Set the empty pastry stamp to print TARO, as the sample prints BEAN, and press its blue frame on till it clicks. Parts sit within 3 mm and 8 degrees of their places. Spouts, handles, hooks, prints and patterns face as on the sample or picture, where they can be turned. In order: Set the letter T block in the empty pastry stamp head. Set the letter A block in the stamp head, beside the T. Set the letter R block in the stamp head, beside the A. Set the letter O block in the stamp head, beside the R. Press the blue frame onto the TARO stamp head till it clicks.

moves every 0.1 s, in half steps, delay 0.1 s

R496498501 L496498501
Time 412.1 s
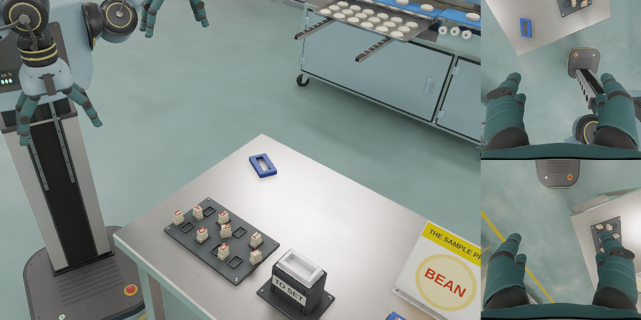C539 R419622426500600500589500546112t519434631i519566631m481566631r481434631e346585413 L467601496500600500411500454112t519566631i519434631m481434631r481566631e457568569

B504503495
B513512483
B525522467
B535530455
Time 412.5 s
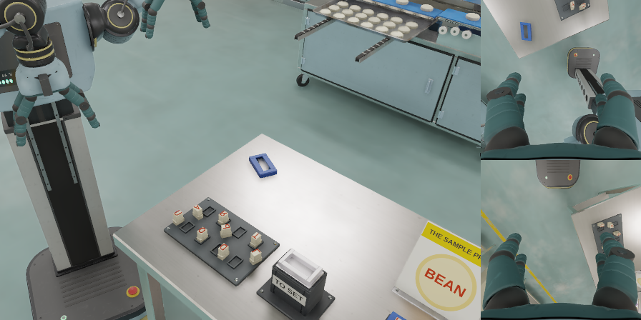C539 R419621425500600500590500544112t519434631i519566631m481566631r481434631e347585412 L468600494501600500410500456112t519566631i519434631m481434631r481566631e461568565

R515506492 L515506492 B540533450
B539533451
B533528458
B523519470
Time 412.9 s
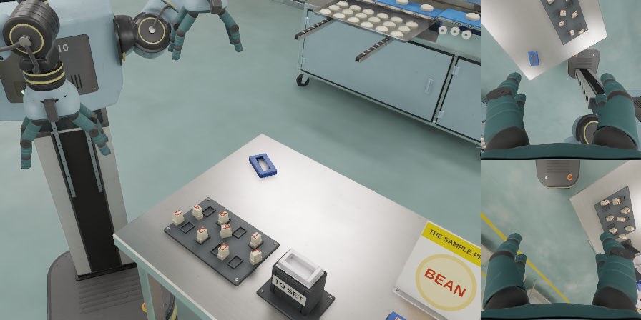C539 R428622406499600500595501530112t519434631i519566631m481566631r481434631e352585408 L488601466499600500405500470112t519566631i519434631m481434631r481566631e487568543

B510508486
hold
hold
hold
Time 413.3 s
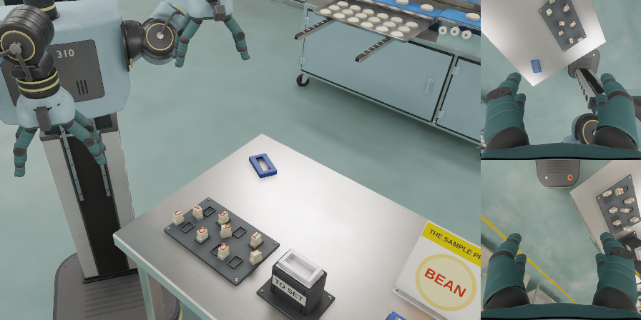C539 R427622402500600500597500526112t519434631i519566631m481566631r481434631e352585405 L489601460500600500403500474112t519566631i519434631m481434631r481566631e495568534

hold
hold
hold
hold
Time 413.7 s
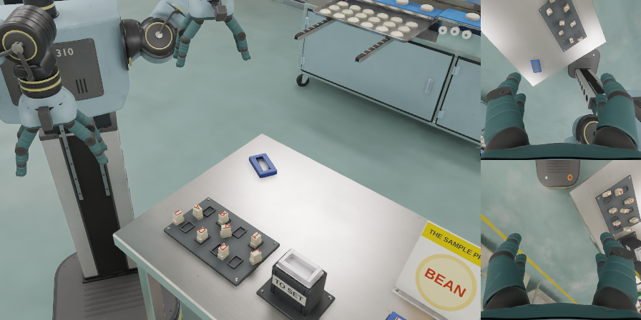C539 R428622402499600500597500526112t519434631i519566631m481566631r481434631e353585406 L490601460500600500403500474112t519566631i519434631m481434631r481566631e495568533

hold
hold
hold
hold
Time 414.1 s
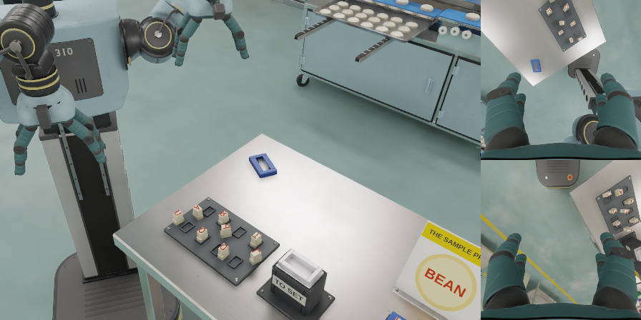C539 R427622403500600500597500526112t519434631i519566631m481566631r481434631e353585406 L489601461500600500403500474112t519566631i519434631m481434631r481566631e495568534

Lt500489500i500511500m500511500r500489500
L499498501500496500500t500488500i500512500m500512500r500488500
L500498500500490500500t500489500i500511500m500511500r500489500e509502492
L504498496501480501500t500489499i500511499m500511499r500489499e516504485
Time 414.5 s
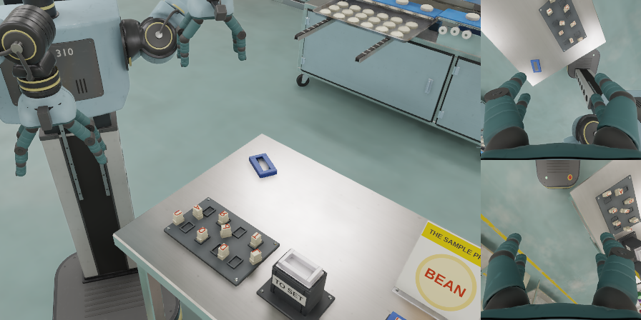C539 R428622403500600500597500526112t519434631i519566631m481566631r481434631e353585406 L490601460500600500404500473096t519556631i519443632m481443631r481557631e495568533

L511500488503466503500t500489500i500511500m500511500r500489500
L516500482507450505500t500488500i500511500m500511500r500489500e510492475
L524502476508432506500t500488500i500512500m500512500r500488500e507484469
L530504473511414506500t500488500i500511500m500511500r500488500e512486462
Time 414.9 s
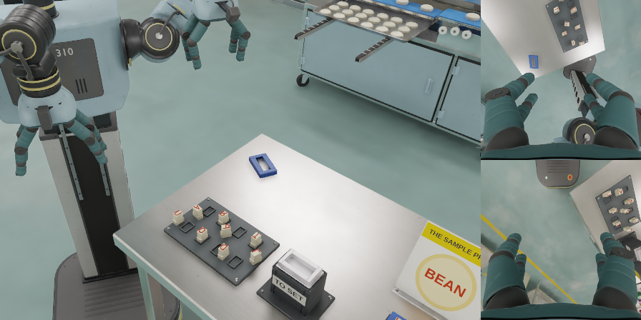C539 R428622403500600500597500526112t519434631i519566631m481566631r481434631e353585406 L492601458498600502411499454071t519543631i519455631m481455631r481545631e497567531

L534512469514398504500t500488500i500511500m500511500r500488500e508480458
L538524468518386502500t500488500i500512500m500512500r500488500e509484454
L539542465523376501500t500488500i500512500m500512500r500488500e517490450
L539562465524370500500t500495500i500512500m500512500r500489500e525498450
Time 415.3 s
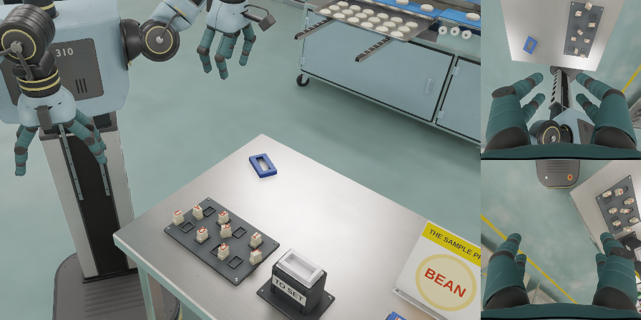C539 R428622403500600500597500526112t519434631i519566631m481566631r481434631e353585406 L498603453492599508451503413043t519528631i519468631m481468631r481531631e499565525

L534584463527368497500t500496500i500506500m500506500r500494500e528504448
L530602465530368494500t500499500r500498500e530508446
L526614466533368492500t500492498i500509497m500509497r500491497e531510439
L522622464536370492500t500499500i500502500m500502500r500498500e529510431
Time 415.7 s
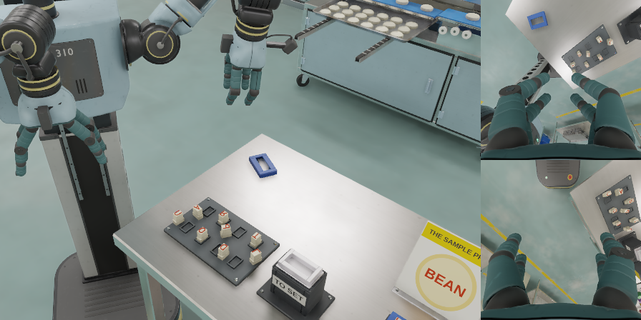C539 R428622403500600500597500526112t519434631i519566631m481566631r481434631e353585406 L503615448485598514513516402030t519523631i519476631m481476631r481524631e503565516

L519624461539370489500i500501500m500501500e532516422
L516626458540370485500e524516411
L515626454543372482500e526526401
L512626451545374481500e521532392
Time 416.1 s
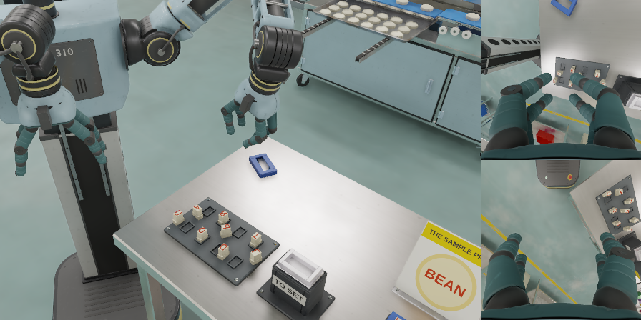C539 R428622403500600500597500526112t519434631i519566631m481566631r481434631e353585406 L507638440476594522580532450026t519521631i519479631m481479631r481521631e508567504

L511624447546376480500e521544386
L510624445548382478500e521560386
L510624445546390477500e517570390
L508622449542402478500e512578397
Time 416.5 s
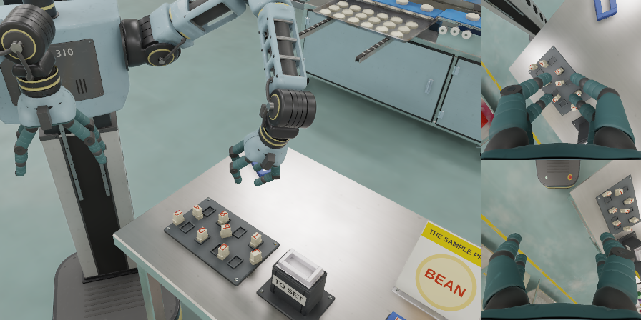C539 R428622403500600500597500526112t519434631i519566631m481566631r481434631e353585406 L509658432469590529594526521026t519522631i519479631m481479631r481522631e511573485

L507610454536416481500e502574407
L506596462531432483500e496568418
L503574470523450487500e496560439
L500554479516464491500e499550460
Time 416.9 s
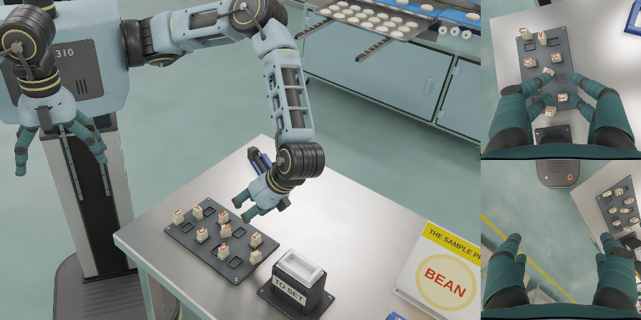C539 R428622403500600500597500526112t519434631i519566631m481566631r481434631e353585406 L511674425464587533578509562026t519522631i519479631m481479631r481522631e512585470

L499534487507478493500e502536479
L497518494504488496500
hold
hold
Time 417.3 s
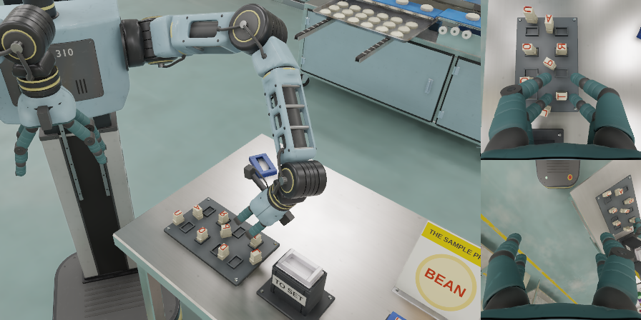C539 R428622403500600500597500526112t519434631i519566631m481566631r481434631e353585406 L512682422462586534567500574026t519522631i519479631m481479631r481522631e512591465

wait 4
L497496503
L496496504
hold
hold
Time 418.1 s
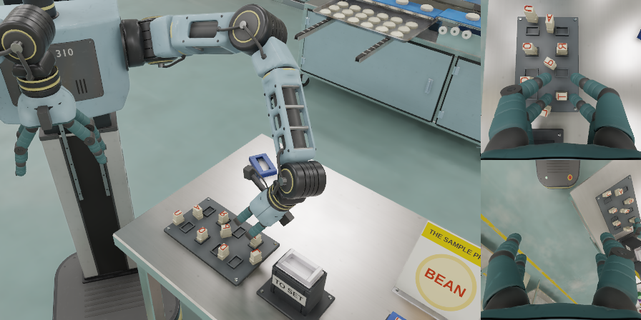C539 R428622403500600500597500526112t519434631i519566631m481566631r481434631e353585406 L511682422463586534567500575026t519522631i519479631m481479631r481522631e512591464

hold
L500510503
L501520501
L501530501499500499500
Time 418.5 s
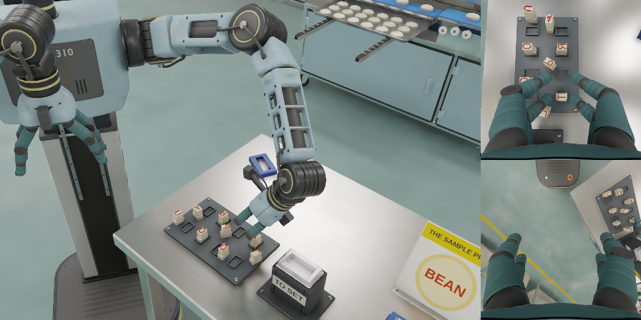C539 R428622403500600500597500526112t519434631i519566631m481566631r481434631e353585406 L511683422463586534567500575026t519522631i519479631m481479631r481522631e512591465

L501532501t500495500i500505500m500505500r500494500
L500526503
L499518501t500495500
Lt500495500i500505500m500505500r500494500
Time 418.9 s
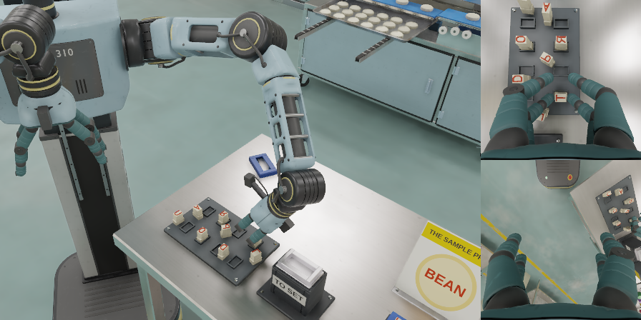C539 R428622403500600500597500526112t519434631i519566631m481566631r481434631e353585406 L512688422463587533567500575019t519517631i519482631m481482631r481517631e512594463

Lt500495500i500505500m500505500
Lt500499500i500501500m500502500r500497499
L497500503t500497498i500505498m500506497r500493497
Lt500496498i500507497m500510496r500489496
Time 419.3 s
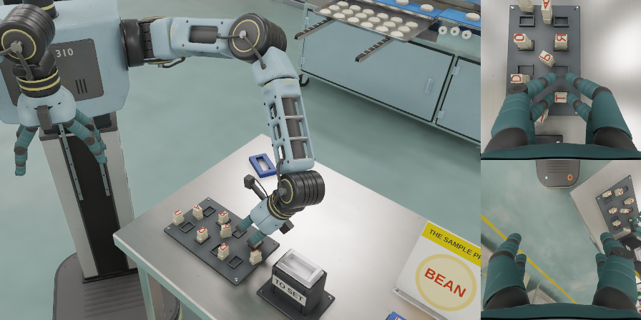C539 R428622403500600500597500526112t519434631i519566631m481566631r481434631e353585406 L512688422463587533567500575010t519513631i519486631m481484632r481516632e512595463

Lt500496498i500507497r500489496
Lr500490496
Li500502499
L497494503
L499488501499502501500
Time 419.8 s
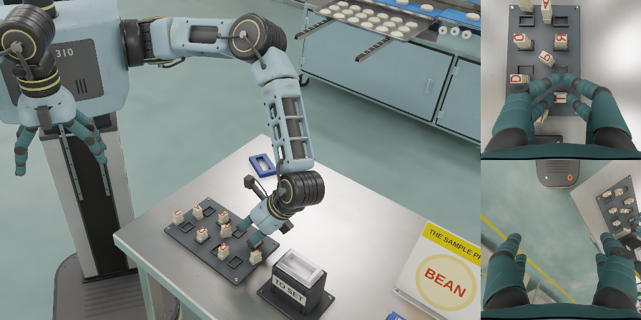C539 R428622403500600500597500526112t519434631i519566631m481566631r481434631e353585406 L512688422463587533567500575000t519509629i519493628m481484631r481515631e512595463

L500468500496508501500
L501442499490516501500
L507418496481530503500
L513404491473544503500
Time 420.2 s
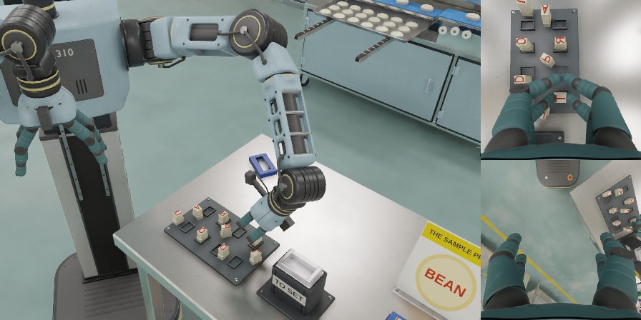C539 R428622403500600500597500526112t519434631i519566631m481566631r481434631e353585406 L512686422463587533568501573000t519509629i519493628m481484631r481515631e512592464

L522400483462564502500
L528402477455582501500
L535418471450600499500
L540440464449612495500e511492536
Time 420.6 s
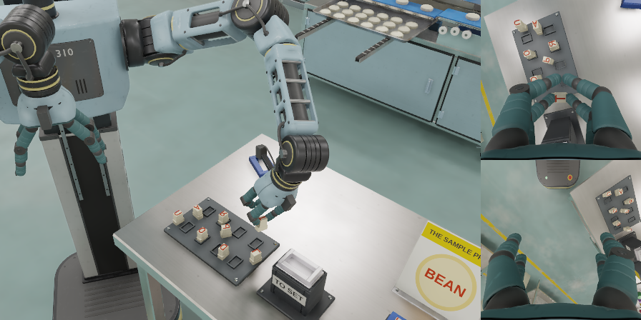C539 R428622403500600500597500526112t519434631i519566631m481566631r481434631e353585406 L516669419471592525588515545000t519509629i519493628m481484631r481515631e513584472

L543466458451622490500
L546484453454626485500
L547494447459630478500
L544498444465630473500
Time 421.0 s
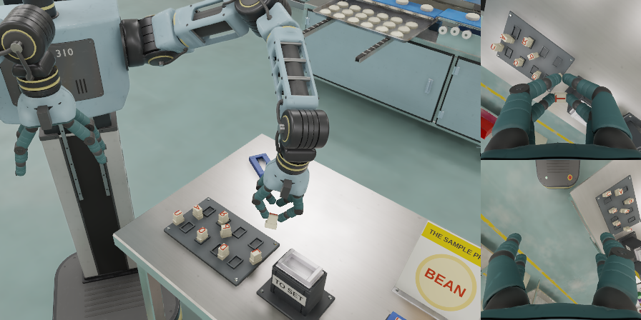C539 R428622403500600500597500526112t519434631i519566631m481566631r481434631e353585406 L523662413485598513598517487000t519509629i519493628m481484631r481515631e515584477

L541498441470632467500
L538498438475632463500
L534496437481632458500
L533494435487630453500
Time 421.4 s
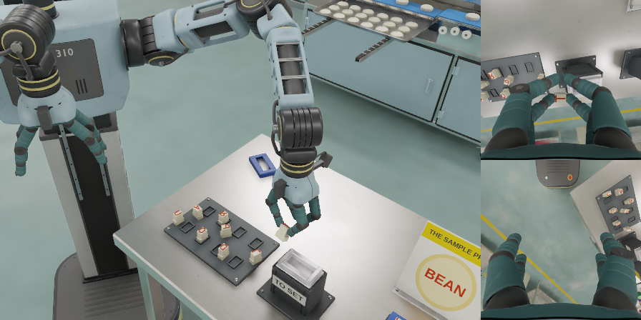C539 R428622403500600500597500526112t519434631i519566631m481566631r481434631e353585406 L532662402506600496556493417000t519509629i519493628m481484631r481515631e515584477

L526492436494624449500e497506484
L522492437500618446500
L514494444503606446500
L511496452504592451500
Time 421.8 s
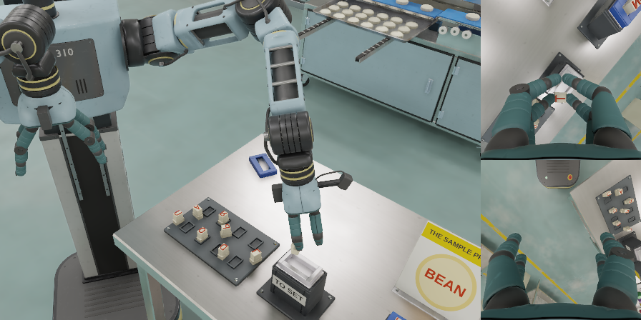C539 R428622403500600500597500526112t519434631i519566631m481566631r481434631e353585406 L537661391524595480485483403000t519509629i519493628m481484631r481515631e515585475

L507500464505572458500
L503508473504554469500
L501512483504536478500
L499514490502520487500
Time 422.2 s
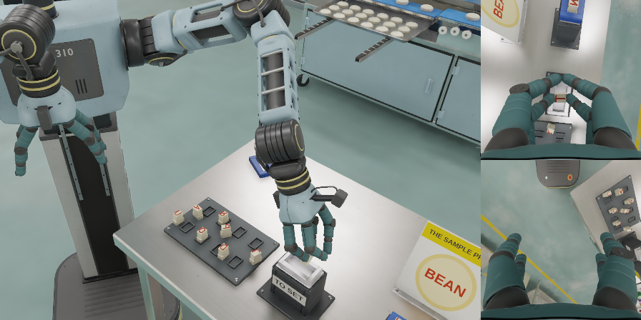C539 R428622403500600500597500526112t519434631i519566631m481566631r481434631e353585406 L539661384535588469441495419000t519509629i519493628m481484631r481515631e514585473

L499510496502510493500
L497506500500504497500
hold
hold
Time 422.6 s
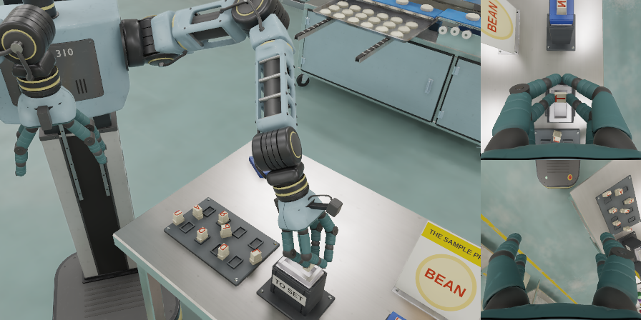C539 R428622403500600500597500526112t519434631i519566631m481566631r481434631e353585406 L540663382537587467434500425000t519509629i519493628m481484631r481515631e513585471

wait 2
L499500501
L500504500
L500508500
L499510499
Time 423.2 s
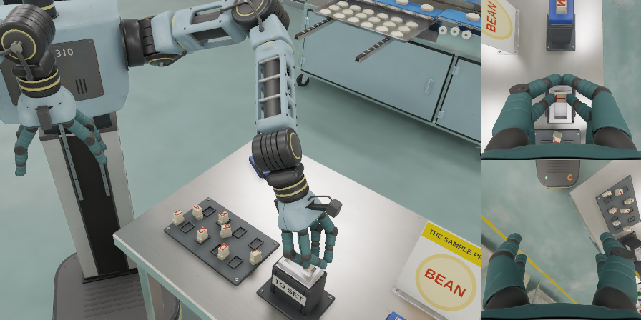C539 R428622403500600500597500526112t519434631i519566631m481566631r481434631e353585406 L540663382537587467433500425000t519509629i519493628m481484631r481515631e513585471

L499512499
L500512500
L500512500
L499512501
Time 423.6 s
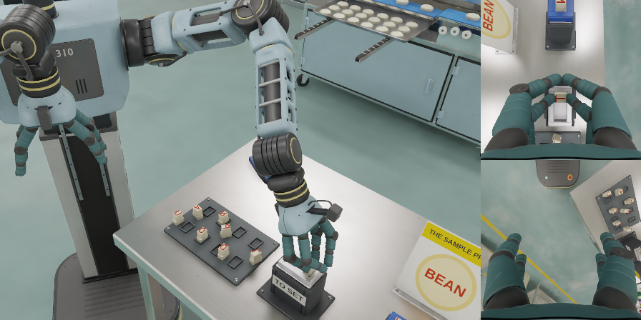C539 R428622403500600500597500526112t519434631i519566631m481566631r481434631e353585406 L540665382537587467433500425000t519509629i519493628m481484631r481515631e513586470

L499510501
L499506501
hold
hold
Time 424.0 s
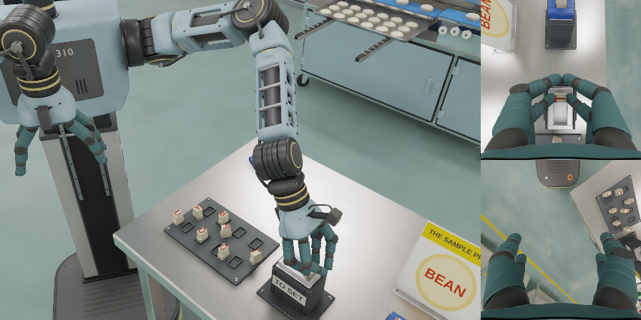C539 R428622403500600500597500526112t519434631i519566631m481566631r481434631e353585406 L540668382537587467433500425000t519509629i519493628m481484631r481515631e513587469

hold
Lt500501500i500499500m500508497r500491497
Lt500504501i500495501m500504498r500496498
Lt500508502i500490503m500499500r500502500
Lt500508502i500490503m500498500r500504500
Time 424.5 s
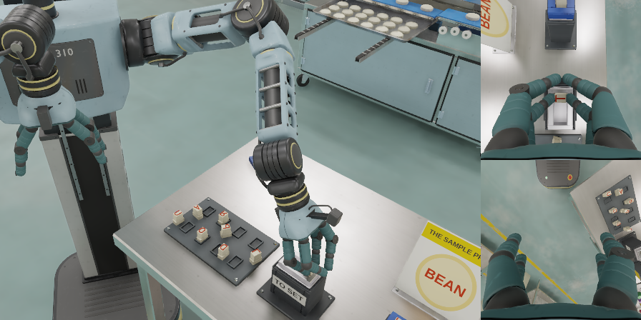C539 R428622403500600500597500526112t519434631i519566631m481566631r481434631e353585406 L541668382537587467433500425002t519510629i519492628m481484631r481515631e513587469

Li500492502m500498500
Lm500498500
Lt500504500i500495500m500496500r500504500
L497496503
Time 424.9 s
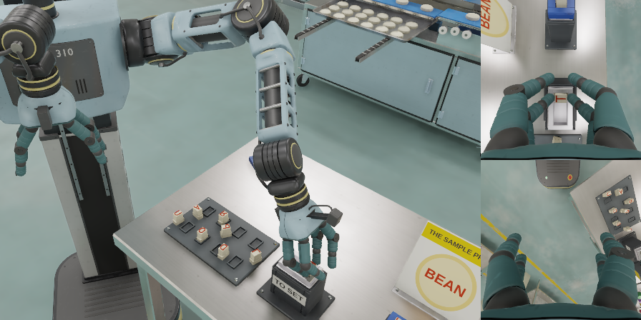C539 R428622403500600500597500526112t519434631i519566631m481566631r481434631e353585406 L541668382537587467433500425019t519518631i519482631m481482631r481518631e513587469

L491492508501504499500i500497500
L481488517504512502500r500501500
L459486535510530502500
L435488556515550505500
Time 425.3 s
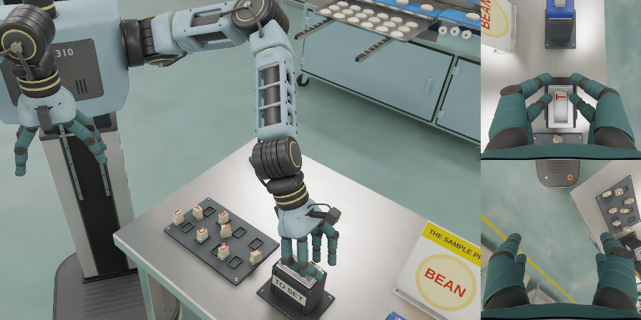C539 R428622403500600500597500526112t519434631i519566631m481566631r481434631e353585406 L540667382536587467432500427026t519521631i519479631m481479631r481522631e513587470

L410496579521570508500e534510588
L386510601521586511500
L371524614518600511500
L362536622514606512500
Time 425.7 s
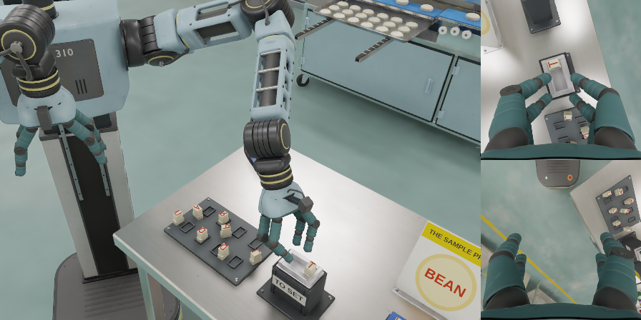C539 R428622403500600500597500526112t519434631i519566631m481566631r481434631e353585406 L527667393522591466412504454027t519522631i519479631m481478631r481522631e518587484

L361544626508608512500
L359546625501608513500e514696638
L357546622492606512500e481742636
L358546620485604513500e443732630
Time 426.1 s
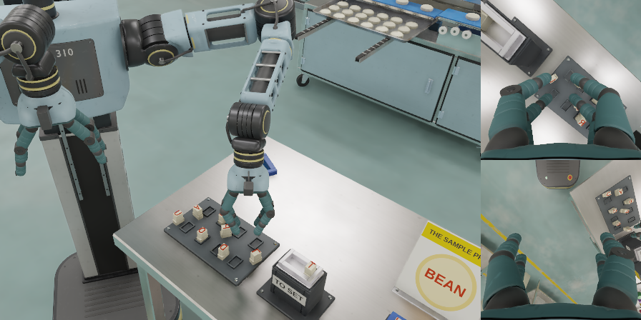C539 R428622403500600500597500526112t519434631i519566631m481566631r481434631e353585406 L506673413496594465401500510027t519522631i519479631m481478631r481522631e524605506

L374542620480596510500e419670622
L397538607480580507500e417610608
L422530587481562506500e429564586
L450522558488540505500
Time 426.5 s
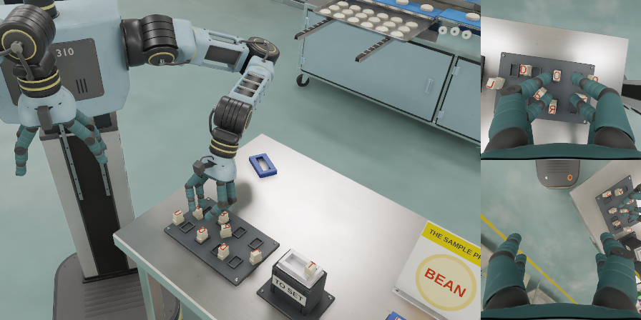C539 R428622403500600500597500526112t519434631i519566631m481566631r481434631e353585406 L484680432471589465421498561027t519522631i519479631m481478631r481522631e514637526

L471514534493524504500
hold
hold
hold
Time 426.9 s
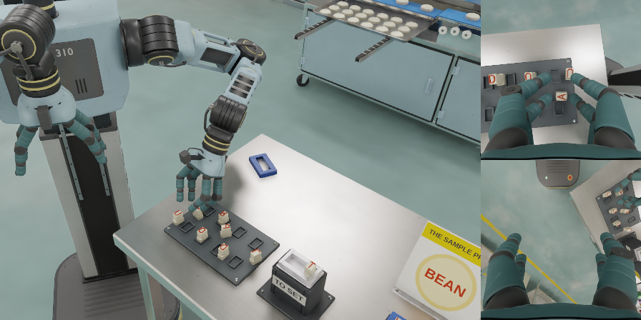C539 R428622403500600500597500526112t519434631i519566631m481566631r481434631e353585406 L478683439463587466433501574027t519522631i519479631m481478631r481522631e507642533

hold
L497506503503500500500
L497516503
L499524501
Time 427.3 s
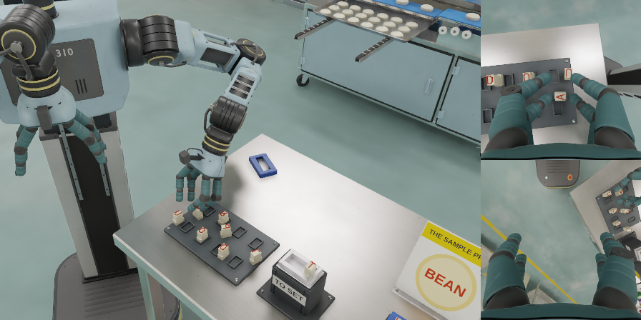C539 R428622403500600500597500526112t519434631i519566631m481566631r481434631e353585406 L478684439463587466433500575027t519522631i519479631m481478631r481522631e507642533

L499526501t500495500i500505500m500505500r500495500
L500520503i500509500m500510500
L497514503i500504500m500504500r500495500
Lt500495500i500504500m500505500r500495500
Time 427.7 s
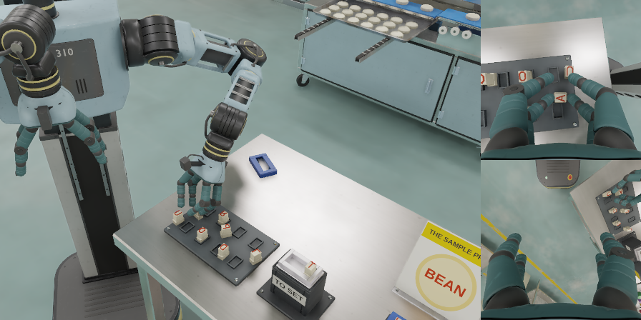C539 R428622403500600500597500526112t519434631i519566631m481566631r481434631e353585406 L478688439463587467433500575017t519517631i519484631m481484631r481518631e507642533

Lt500495500i500504500m500499500r500499500
Lt500499500i500502500m500503499r500497499
Lt500498498i500506498m500508497r500492497
Lt500497498i500507497m500511496r500490496
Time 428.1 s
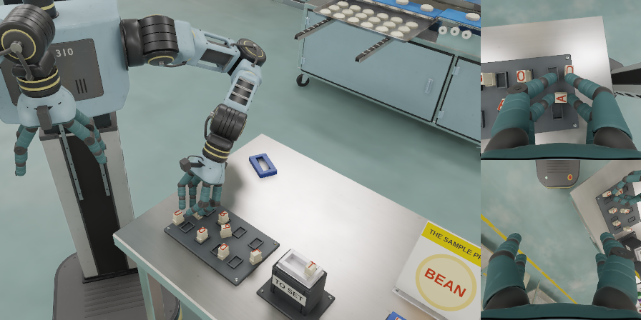C539 R428622403500600500597500526112t519434631i519566631m481566631r481434631e353585406 L478688439463587467433500575011t519514631i519487631m481484631r481517631e507642533

hold
L499498501
L499492501500498500500
L500482500
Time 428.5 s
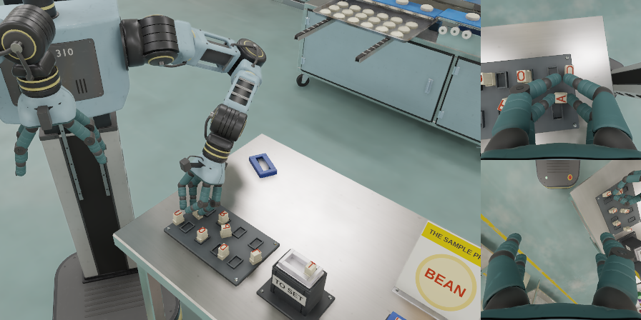C539 R428622403500600500597500526112t519434631i519566631m481566631r481434631e353585406 L478688439463587467433500575001t519511629i519493628m481485631r481516631e507642533

L502460496500496500500
L509438489503492500500
L527418470509476498500
L549408447514458495500
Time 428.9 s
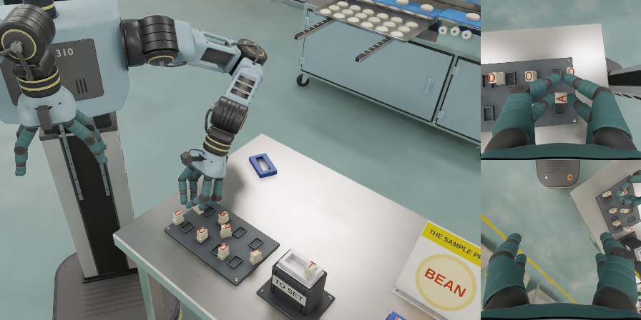C539 R428622403500600500597500526112t519434631i519566631m481566631r481434631e353585406 L479682438464587467431499572001t519511629i519493628m481485631r481516631e508641533

L578404416519434491500
L603406393520412490500
L622420379519396488500
L634436374513386488500e537280377
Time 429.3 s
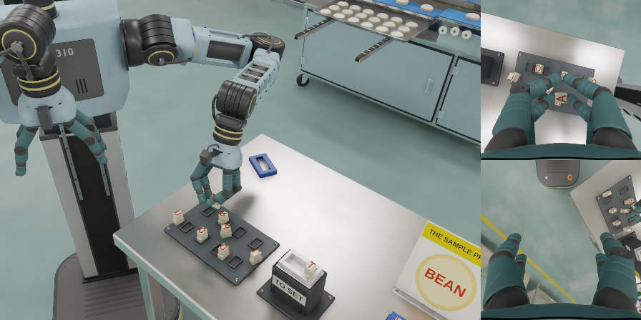C539 R428622403500600500597500526112t519434631i519566631m481566631r481434631e353585406 L492667424480592467409496542001t519510629i519493628m481485631r481516631e519630519

L639458374504382486500
L637474374495382486500
L631488376487386485500
L626494383479392486500
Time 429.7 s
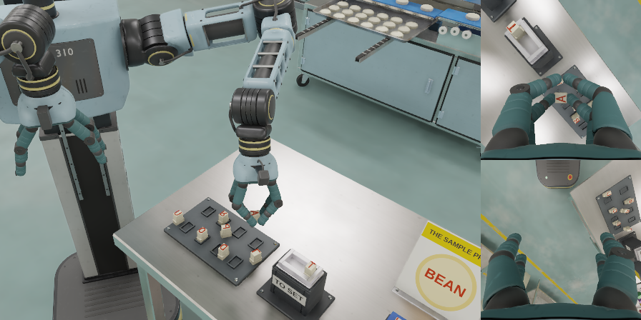C539 R428622403500600500597500526112t519434631i519566631m481566631r481434631e353585406 L516661404509594467403501478001t519510629i519493628m481485631r481516631e523597499

L608504399477406486500
L589510419475424487500
L559514446481448491500
L534514469486468494500
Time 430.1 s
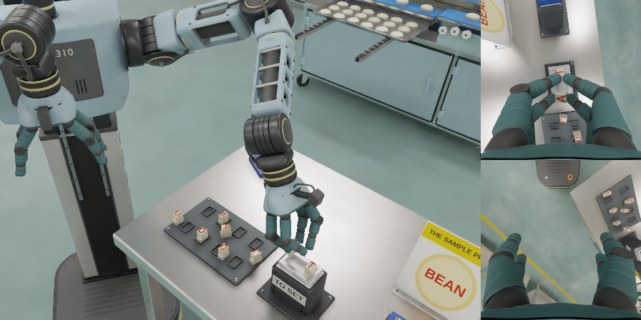C539 R428622403500600500597500526112t519434631i519566631m481566631r481434631e353585406 L532661389530590468424502435001t519510629i519493628m481485631r481516631e517586480

L516512488493484495500
hold
hold
hold
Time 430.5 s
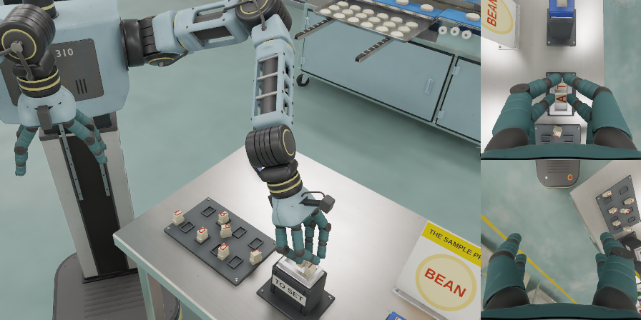C539 R428622403500600500597500526112t519434631i519566631m481566631r481434631e353585406 L537663385537587467434500425001t519510629i519493628m481485631r481516631e515586474

hold
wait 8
L497500500
L500504497
L500508497
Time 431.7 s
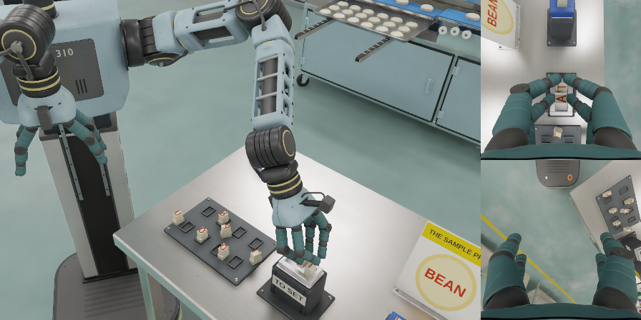C539 R428622403500600500597500526112t519434631i519566631m481566631r481434631e353585406 L537663385537587467434500425001t519510629i519493628m481485631r481516631e515586474

L499510499e502512493
L499510499
L500510500
L500510500
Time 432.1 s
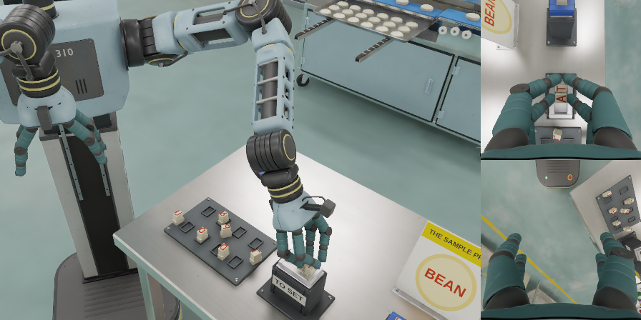C539 R428622403500600500597500526112t519434631i519566631m481566631r481434631e353585406 L538665384537587468434500425001t519510629i519493628m481485631r481516631e515588473

L499512501
L499510501
L499506501
L499502501
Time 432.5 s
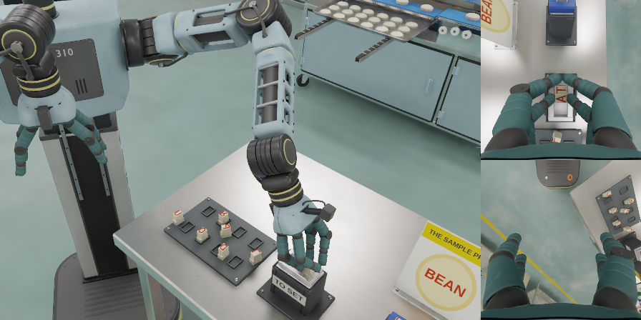C539 R428622403500600500597500526112t519434631i519566631m481566631r481434631e353585406 L538667384537587468434500425001t519510629i519493628m481485631r481516631e515589472

hold
Lr500491497
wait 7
Lt500502501i500497501m500506498r500494498
Lt500505501i500492502m500501499r500499499
Lt500508502i500489503m500497500r500502500
